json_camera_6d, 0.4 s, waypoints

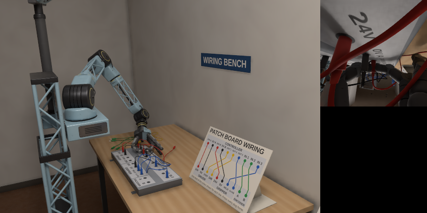R -102 287 1814, 9 80 -60, 99 -5 8, 6, tips 0 -16 156, 30 108 169, 0 13 159, -30 110 169. Base. Camera 765, -5 -97 -24
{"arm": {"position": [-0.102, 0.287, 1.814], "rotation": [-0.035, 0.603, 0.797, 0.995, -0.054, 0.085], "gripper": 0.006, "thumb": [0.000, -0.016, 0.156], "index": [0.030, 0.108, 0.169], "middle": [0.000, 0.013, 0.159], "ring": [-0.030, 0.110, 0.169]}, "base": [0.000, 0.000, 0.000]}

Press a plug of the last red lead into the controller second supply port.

{"arm": {"position": [-0.102, 0.297, 1.816], "rotation": [-0.037, 0.603, 0.797, 0.995, -0.053, 0.086], "gripper": 0.000, "thumb": [0.000, 0.001, 0.147], "index": [0.030, 0.099, 0.175], "middle": [0.000, -0.014, 0.141], "ring": [-0.030, 0.108, 0.170]}, "base": [0.000, 0.000, 0.000]}
